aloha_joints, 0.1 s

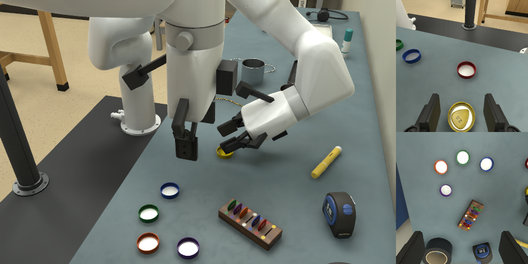R joints 54 -18 -15 117 -5 80 -140, 378 -103 221, 0 0 -100, 0 100 0, 89. L joints 36 30 -27 101 36 110 -162, 385 128 51, -82 -29 -50, -34 94 0, 56. Camera 514 -540 552, -24 78 -58, 96 28 -1
[0.626, 0.532, -0.478, 1.762, 0.632, 1.917, -2.831, 0.63, 0.937, -0.311, -0.266, 2.048, -0.082, 1.395, -2.445, 1.00]

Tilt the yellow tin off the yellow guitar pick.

[0.633, 0.535, -0.484, 1.768, 0.634, 1.910, -2.836, 0.63, 0.936, -0.311, -0.266, 2.047, -0.082, 1.396, -2.446, 1.00]
